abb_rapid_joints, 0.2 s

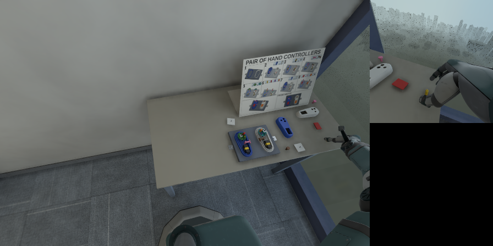R joints -28 66 65 1 43, 733 398 41, 7 50 -86, 100 -9 3, 32, tips 15 15 124, 15 79 125, 7 44 75. Torso joints 579. Base. Head 77 60. Camera -45 238 764, 11 48 -87, 98 -22 0
MoveAbsJ [-28.1,66.4,64.5,1.3,43.1], vmax, fine, tool0;
g_MoveTo 31.7;
Set_thumb [15.4,14.7,124.2];
Set_index [15.1,79.2,125.5];
Set_middle [6.7,43.6,74.6];
Set_torso [579.0];
Set_base [0.0,0.0,0.0];
Set_head [77.3,60.2];

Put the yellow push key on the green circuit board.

MoveAbsJ [-28.2,67.9,63.7,0.6,43.1], vmax, fine, tool0;
g_MoveTo 13.0;
Set_thumb [15.4,27.7,124.2];
Set_index [15.1,67.2,125.5];
Set_middle [6.6,43.6,74.7];
